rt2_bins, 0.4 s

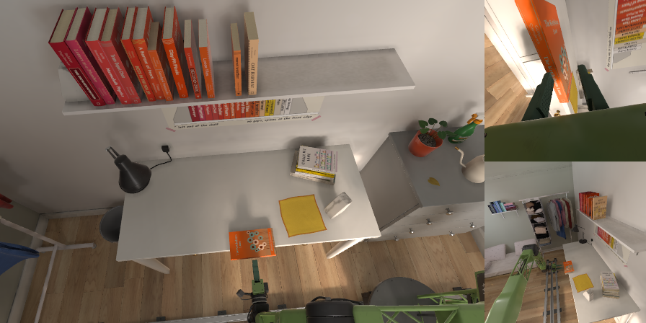R 961 15 808, 35 -92 -15, 6 -14 99, 44. Base. Camera 941 227 2093, 15 -48 -87, -96 -27 -2

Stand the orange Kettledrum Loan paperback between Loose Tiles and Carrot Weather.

0 135 106 101 107 119 129 146 128 128 128
